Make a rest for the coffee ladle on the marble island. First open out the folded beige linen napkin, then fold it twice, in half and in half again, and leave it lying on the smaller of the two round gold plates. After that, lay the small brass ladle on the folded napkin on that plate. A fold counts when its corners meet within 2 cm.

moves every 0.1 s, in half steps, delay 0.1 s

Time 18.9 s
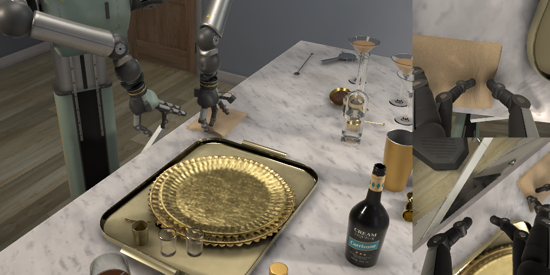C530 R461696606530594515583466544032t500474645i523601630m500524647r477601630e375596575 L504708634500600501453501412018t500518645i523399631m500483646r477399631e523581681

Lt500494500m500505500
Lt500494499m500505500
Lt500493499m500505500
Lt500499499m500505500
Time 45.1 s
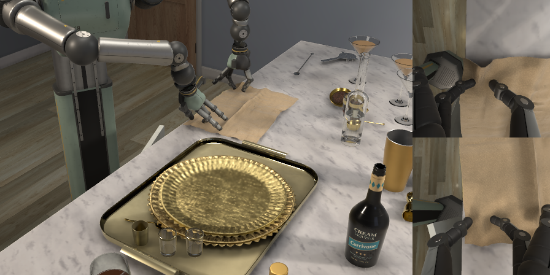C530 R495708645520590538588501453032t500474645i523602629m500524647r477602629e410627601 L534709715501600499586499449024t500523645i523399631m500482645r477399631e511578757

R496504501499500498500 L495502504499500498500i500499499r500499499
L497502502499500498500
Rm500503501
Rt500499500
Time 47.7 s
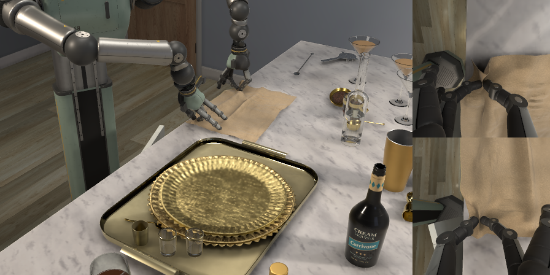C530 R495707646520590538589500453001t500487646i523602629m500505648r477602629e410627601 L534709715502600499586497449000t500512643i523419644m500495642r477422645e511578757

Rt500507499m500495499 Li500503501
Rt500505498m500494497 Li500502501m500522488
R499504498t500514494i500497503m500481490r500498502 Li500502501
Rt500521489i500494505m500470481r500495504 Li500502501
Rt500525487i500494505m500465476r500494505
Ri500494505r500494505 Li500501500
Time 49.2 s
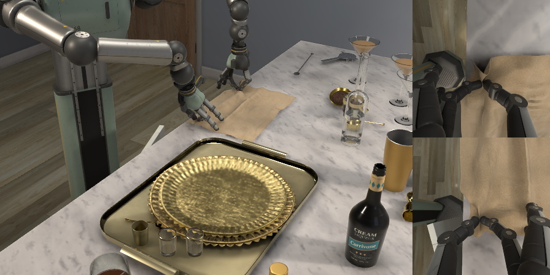C530 R494707646521590537588499453000t500488646i523587641m500505648r477587640e408627599 L533709716501600499586499449000t500512643i523422645m500495642r477422645e510577757

R446478532500500503500t500523488i500499501m500467479r500494503 L448474531507500509500
R439478535502500506500t500517492i500498501m500475486r500494503 L440476537507500509500
R438482538502500509500t500513494i500499501m500481490 L437482540506500511500
R446482535503500510500i500501499 L444482536505500509500
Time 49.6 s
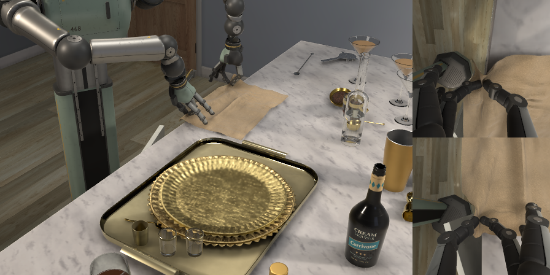C530 R483703653518591537588502453000t500487646i523584643m500505648r477579644e404628594 L522704722494600504586507449000t500512643i523422645m500495642r477422645e505570758

R460472527503500510500i500501499 L458474528503500508500
R482462509503500508500i500503498e504474499 L481462512504500505500
R514454489 L514454492500500500500
R541452471501500494500 L539450472498500497500
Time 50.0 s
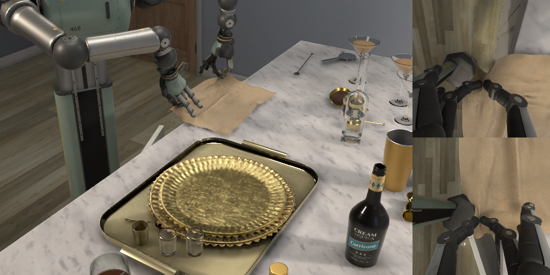C530 R477697657513591539588508453000t500487646i523583644m500505648r477577645e404624594 L516697727490599507585512449000t500512643i523422645m500495642r477422645e500563759

R554454465500500490500 L554452465495500494500
R560460460499498486500 L562460459494500489500
R568476457498498481500 L569476458494500489500
R570498453495500478500 L574496455493500491500
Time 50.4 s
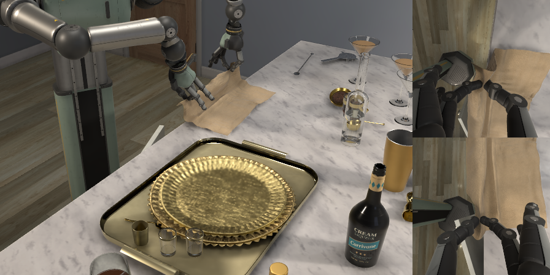C530 R490688649520590539589500454000t500487646i523586642m500505648r477577645e406618595 L529688718496600503586505449000t500512643i523422645m500495642r477422645e500562757

R568518454493502475500t500514494m500479489 L574516455495500494500
R566532458493500475500t500517493m500476487r500501500 L571530457498500494500
R562544459491500476500t500519491m500473484 L565544459
R551552465493500478500t500517493m500476487r500499500 L555548467
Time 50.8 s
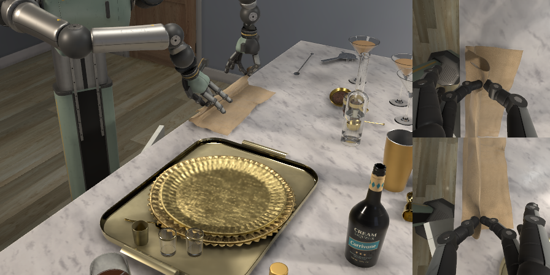C530 R506692638535587535587483455000t500487646i523586642m500505648r477578645e408622598 L545693709500600500586500449000t500512643i523422645m500495642r477422645e512573752

R540552473494500479500t500519491m500473484r500499500e506530511 L543548474
R530544479495500484500t500521490m500470482 L532544480
R522536485496500488500t500523488m500467479 L524536486
R513526490498500491500t500522489m500468480 L515524490
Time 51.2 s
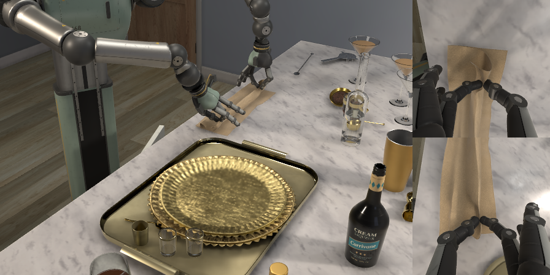C530 R515703632546583531585470456000t500487646i523586642m500505648r477577645e409628600 L555704703500600500586500449000t500512643i523422645m500495642r477422645e520584749

Rt500516493m500477488r500499500
R497502500t500513494m500481490
Rr500501500 L496498501
Rr500501500
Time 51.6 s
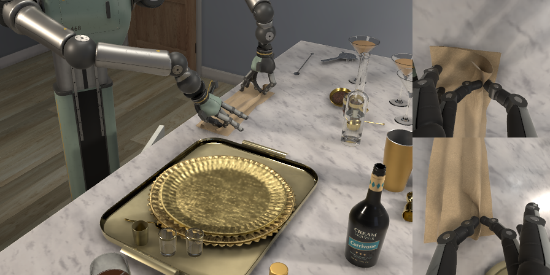C530 R517706631549582531584467456000t500487646i523586642m500505648r477576645e409629600 L557706702500600500586500449000t500512643i523422645m500495642r477422645e521586748

R496496501
R494484502501502504500 L495484504
R491466505502502509500 L488466507498498501500
R481456512503500513500 L478458515
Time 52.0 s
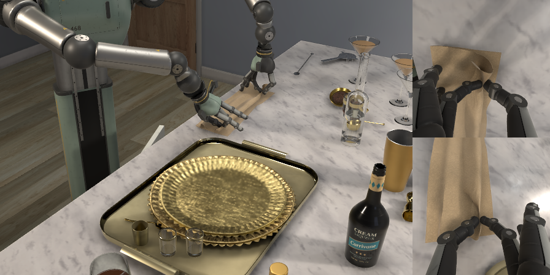C530 R516703631547583531584469455000t500487646i523586642m500505648r477577645e409627600 L556704702500600500586500449000t500512643i523422645m500495642r477422645e519583749

R471458518505500516500 L468462520
R471482518506500513500 L468486520
R475514517503500508500 L472516517
R486534508501500502500 L485534507
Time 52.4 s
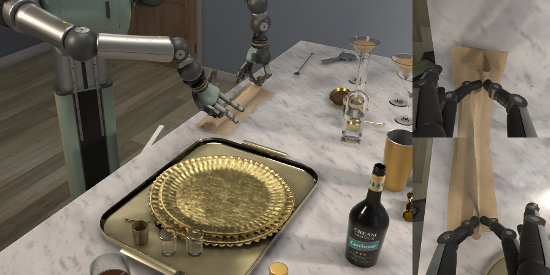C530 R511698635539586534586479454000t500487646i523586642m500505648r477577645e410625600 L550699706500600500586500450000t500512643i523422645m500495642r477422645e516578751

R497538500499500496500 L499536498
R500524497 L503524498
R498508501
L497498502
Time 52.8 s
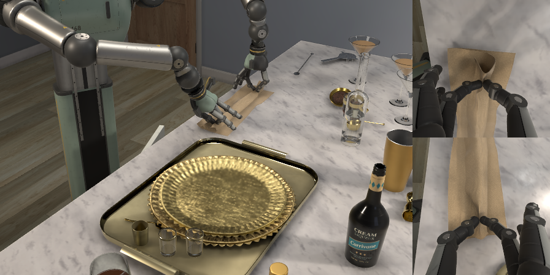C530 R511705635540585534586478454000t500487646i523586642m500505648r477577645e409628600 L550706706500600500586500449000t500512643i523422645m500495642r477422645e518581750

hold
hold
hold
R492482503500500503500 L489482506
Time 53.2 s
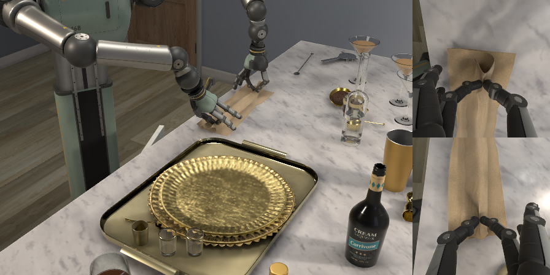C530 R511705635540585534586478454000t500487646i523586642m500505648r477577645e409628600 L550706706500600500586500449000t500512643i523422645m500495642r477422645e518582750

R483462508501500504500e503474495 L481464512
R474440515502500509500e501460494 L471442518500502500500
R465426520504500512500e503458495 L460428524
R454428529506500513500e498462491 L451430531
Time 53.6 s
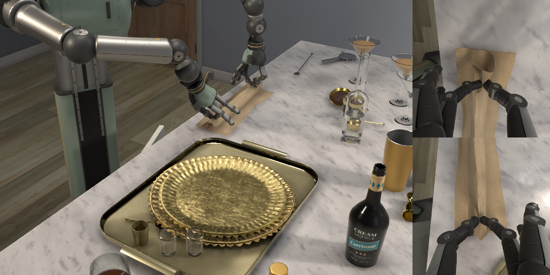C530 R507696637536587535587483454000t500487646i523586642m500505648r477577645e408621598 L546697709500600500586500449000t500512643i523422645m500495642r477422645e510571753

R443438535505500516500t500514494m500479489 L444438536
R439450538506500518500t500513494m500481490 L438448541
R438462541505500516500t500516493m500478488 L434460542
R438486541504500515500t500518492m500474486 L435484541
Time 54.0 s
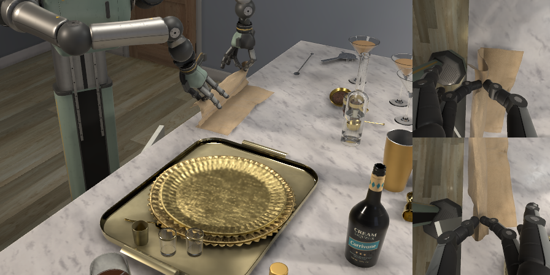C530 R495684645525589538588495453000t500487646i523586642m500505648r477577645e406616595 L534685717500600500586500449000t500512643i523422645m500495642r477422645e495559759

R448508534501498512500t500516493m500476487 L448506534
R489520506501498504500t500513494m500481490 L486518508
R534524478499500496500 L529524482
R556532464498500491500 L554532465
